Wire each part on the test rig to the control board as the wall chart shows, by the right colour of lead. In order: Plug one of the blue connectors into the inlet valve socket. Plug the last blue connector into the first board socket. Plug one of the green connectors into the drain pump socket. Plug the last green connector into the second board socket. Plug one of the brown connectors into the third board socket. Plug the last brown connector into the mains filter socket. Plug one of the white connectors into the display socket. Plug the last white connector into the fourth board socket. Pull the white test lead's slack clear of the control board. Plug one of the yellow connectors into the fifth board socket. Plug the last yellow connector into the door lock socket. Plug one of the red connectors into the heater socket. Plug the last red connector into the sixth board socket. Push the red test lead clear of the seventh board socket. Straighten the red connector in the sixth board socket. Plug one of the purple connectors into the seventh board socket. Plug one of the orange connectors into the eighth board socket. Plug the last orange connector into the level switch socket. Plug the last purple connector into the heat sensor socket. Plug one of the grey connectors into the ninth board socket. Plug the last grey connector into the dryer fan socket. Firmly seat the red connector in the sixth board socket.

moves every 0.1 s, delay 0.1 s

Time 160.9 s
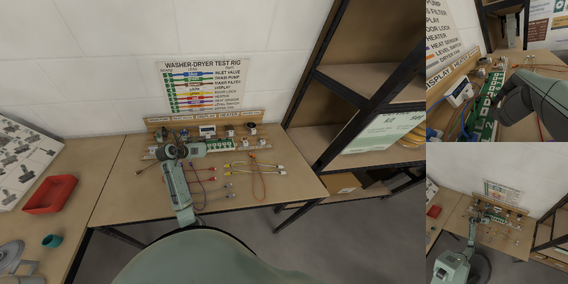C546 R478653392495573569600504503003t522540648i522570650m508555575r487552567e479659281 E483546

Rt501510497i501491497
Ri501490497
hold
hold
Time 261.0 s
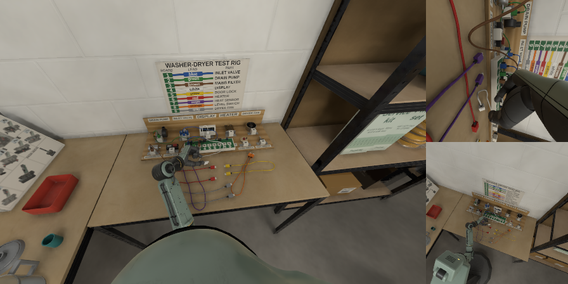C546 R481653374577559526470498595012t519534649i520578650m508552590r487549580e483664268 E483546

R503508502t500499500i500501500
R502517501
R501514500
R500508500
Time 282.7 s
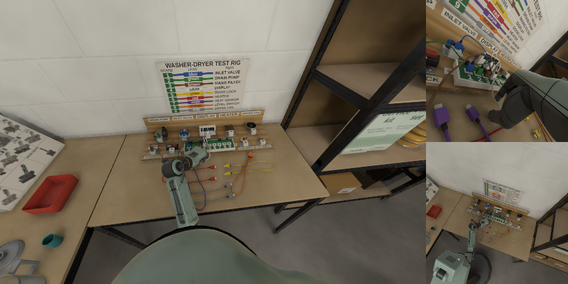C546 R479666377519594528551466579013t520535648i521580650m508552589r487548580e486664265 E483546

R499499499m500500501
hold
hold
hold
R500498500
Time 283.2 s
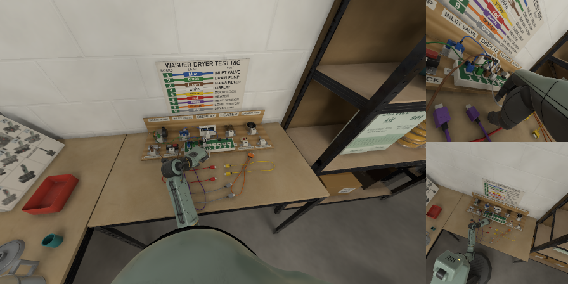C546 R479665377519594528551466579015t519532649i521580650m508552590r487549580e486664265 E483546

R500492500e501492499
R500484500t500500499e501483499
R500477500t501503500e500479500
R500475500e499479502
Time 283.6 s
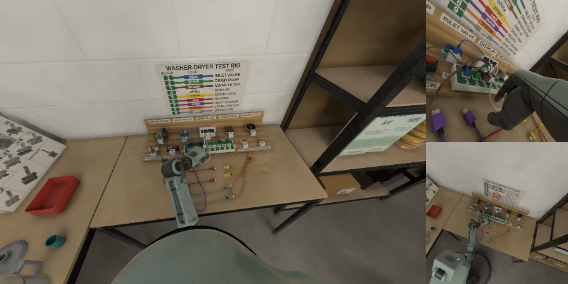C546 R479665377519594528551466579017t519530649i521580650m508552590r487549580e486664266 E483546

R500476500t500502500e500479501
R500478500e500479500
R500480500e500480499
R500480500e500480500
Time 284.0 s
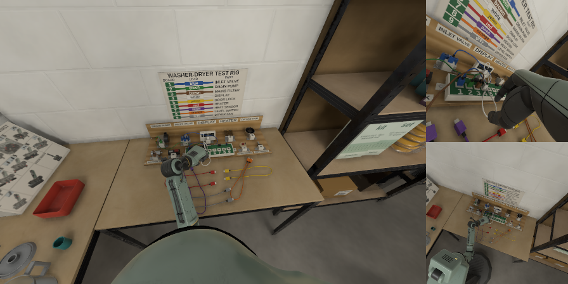C546 R479664377519594528551466579015t519533649i521580650m508552590r487549580e486664266 E483546

R500480500e500480499
R500480500e500480499
R500481500e501480499
R500485500e501480497
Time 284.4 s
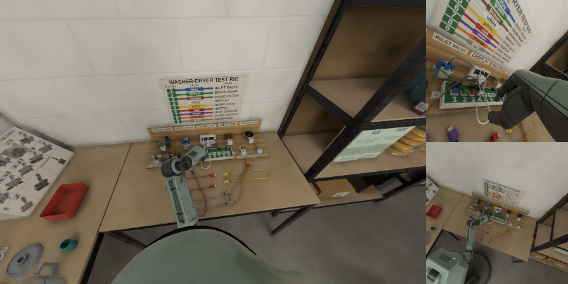C546 R479664377519594528551466579015t519533649i521580650m508552590r487549580e486664266 E483546

R500492500e502487497
hold
hold
hold
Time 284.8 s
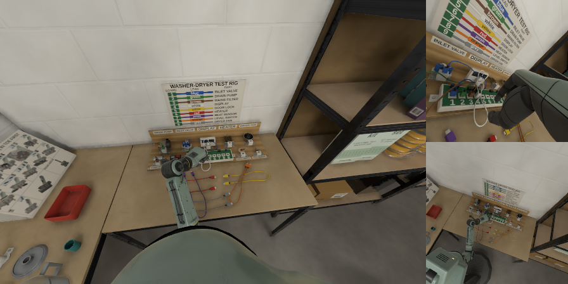C546 R479666377519594528551466579015t519533649i521580650m508552590r487549580e486664265 E483546

hold
R511496497499497503500
R522494493498493505500
R528497491497489507500
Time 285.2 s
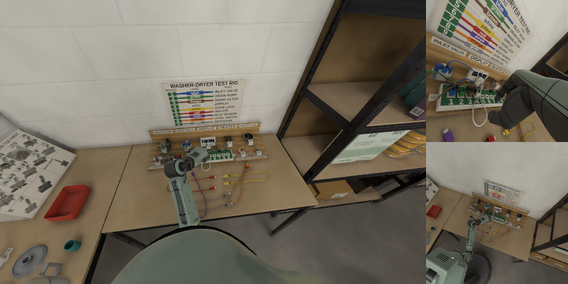C546 R484665376514595528548469582015t519532649i521580650m508552590r487549580e489665263 E483546

R530502490496488509500
R531503491496487509500
R530504491497487509500
R530506491497488509500
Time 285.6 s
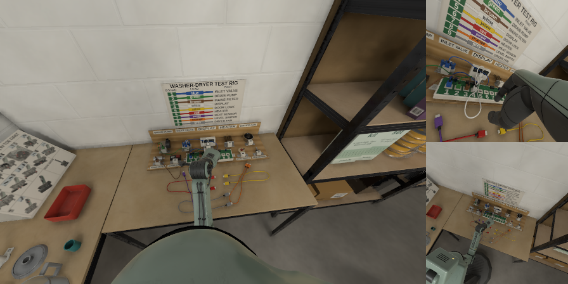C546 R496666371496597523534480592015t519532649i521580650m508552590r487549580e495666258 E483546

R530507491496488509500
R530508491496487509500
R530509492496487509500
R531511492496486509500
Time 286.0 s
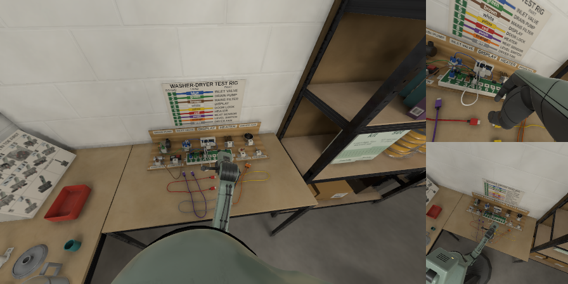C546 R509670367479597515517489598015t519532649i521580650m508552590r487549580e500666260 E483546

R532513491495486510500
R534517491495485511500
R535522491495484512500
R532524491495485511500
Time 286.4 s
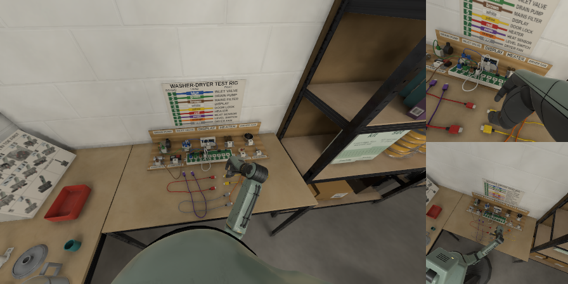C546 R523677363461592501495497600015t519532649i521580650m508552590r487549580e510664266 E483546

R523525494496488508500
R514523496497492505500
R506517497
R502510499
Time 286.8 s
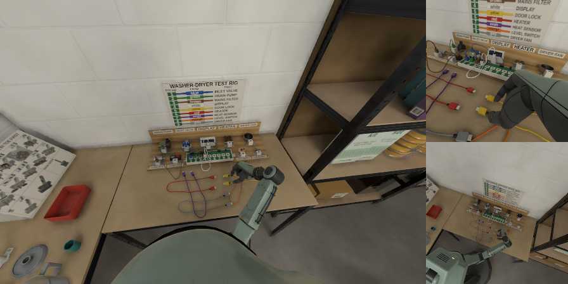C546 R530687360453588491482500598015t519532649i521580650m508552590r487549580e516661270 E483546

hold
hold
hold
hold
hold
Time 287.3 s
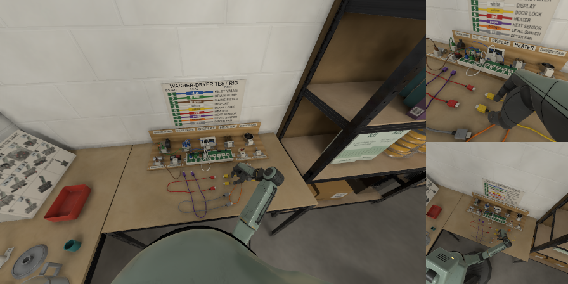C546 R530688360454588491482500598015t519532649i521580650m508552590r487549580e515662270 E483546

R490504498
R482509497
R480513497
R484515497
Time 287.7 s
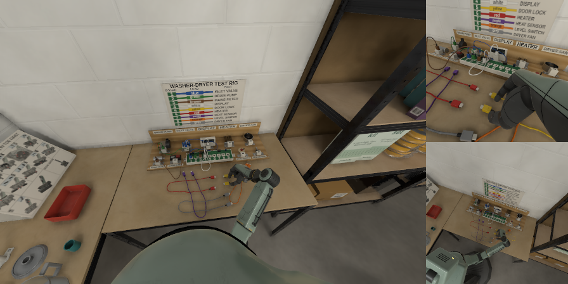C546 R524691359454588491482500598015t519532649i521580650m508552590r487549580e512663267 E483546

R490514498
R496510499
R499505500
hold
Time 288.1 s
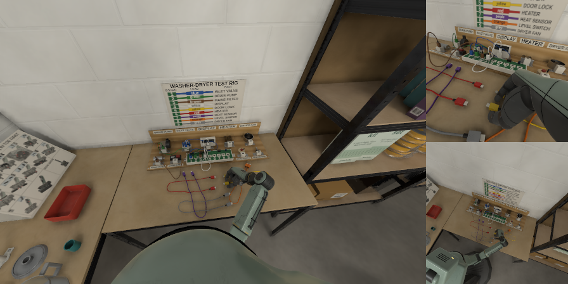C546 R521695359454588491482500598015t520532649i521580650m508552590r487549580e510664265 E483546

Rt500501500i500499500
hold
Rt500505499i500495499m500500498r500500499
Rt500509498i501491498m500500496r500500496
Rt500510498i501491498
Rt500507498m500500496r500500496
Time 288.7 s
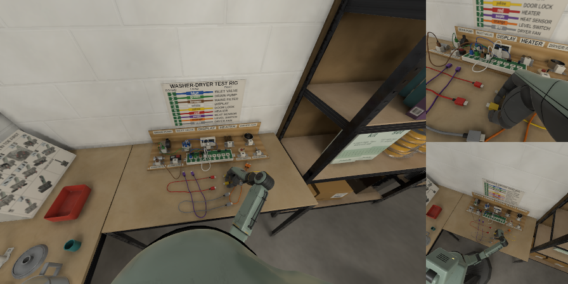C546 R521696359454588491482500598006t521538647i521573649m508552587r487549577e510664265 E483546

Rm500500496r500500497
Rt499502500i500499500m500500496r500500497
Rt499499501i500501501m500500496r500501497
Rr500501497
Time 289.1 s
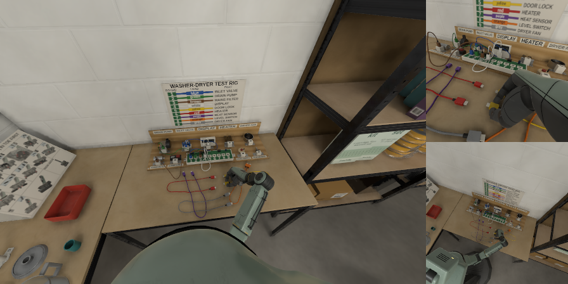C546 R521696359454588492482500598003t521540647i521572649m508552582r487549573e510664265 E483546

Rt499500500i500499500m500501498r500501498
Rt499501500i500497499r500501498
Rt499502500i500496499m500501498r500501498
Rt500503499i501496498m500501498r500501498
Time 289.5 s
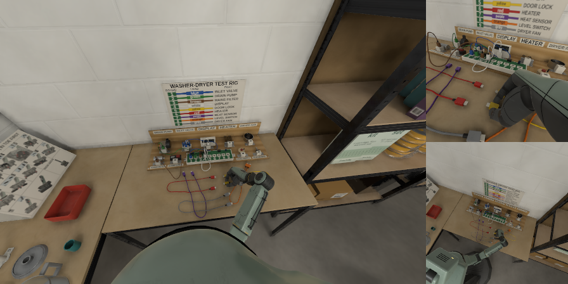C546 R521696359454588491482500598004t520540648i521573649m508553579r487550570e510664265 E483546

R500500500500501500500t500505498i501495498m500500498
R500496501500505500500m500500498r500501499
R501490503500511500500t500503500i500498500
R502489507501520500500t500500501i500500501m500500501
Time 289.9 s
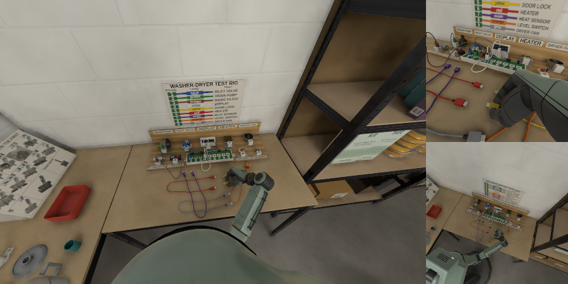C546 R521694359453588494488501599003t520540647i522572648m508554576r487551568e508664263 E483546

R503492510501527500500t500501500i500499500r500499502
R502495510500531500500t500502499i500497499m500500502
R502497511500533499500t500505499i500495499r500500501
R502498511500532499500t500505499i500496499m500500499r500500499
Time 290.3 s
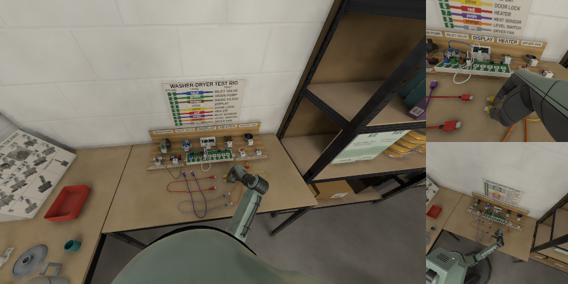C546 R523691364455588513529501596001t520542647i522571649m508554578r487551570e501666254 E483546

R501499510500529500500t499496502i499505502m500499512r500498510
R500500506501518500500t499498502i499503502m500499512
R500500502t500500501i500500501
Rt500505500i501495500
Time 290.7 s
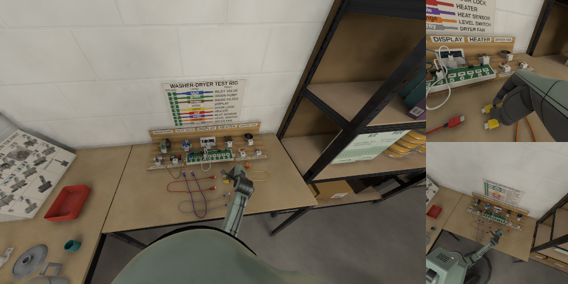C546 R523691368462588528559500580002t519541649i521572650m508552589r487549579e498667250 E483546

Rt500505500i501495500
Rt500505500i501496500
Rt500499500i500499500
Rt500493500i499506500
